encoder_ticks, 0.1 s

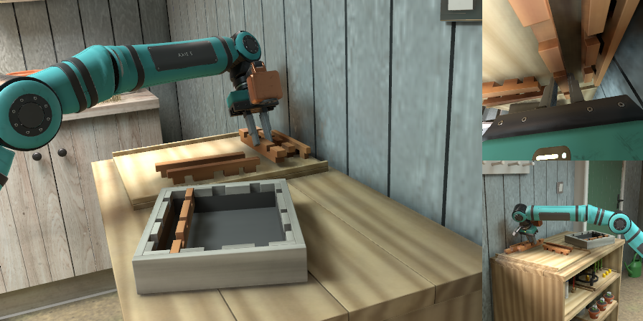R joints -25 41 50 -27 102 114, 946 297 55, -1 -50 -87, 100 -3 0, 21. Camera 514 -702 348, 34 89 -30, 92 -37 -8
1767,2515,2615,1737,3205,3346,21

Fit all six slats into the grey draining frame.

1770,2481,2618,1725,3199,3269,0
